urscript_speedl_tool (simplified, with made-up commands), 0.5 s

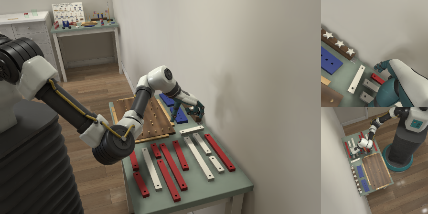R 83 561 906, 0 100 0, 96 0 29, 96, tips 15 -12 123, 24 105 124, 6 106 125, -10 40 68, -22 39 61. Base. Camera 663, -2 49 87, 100 4 0

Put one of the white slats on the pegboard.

speedl(in_tool([-0.027, 0.015, 0.000, -0.02, 0.00, 0.01]), a=5)
rq_move(93)
set_thumb([0.000, 0.045, 0.003])
set_index([0.001, -0.050, 0.003])
set_middle([0.001, -0.045, 0.000])
set_ring([0.000, 0.001, -0.003])
set_little([0.001, -0.001, -0.002])
set_base([0.000, 0.000, 0.000])
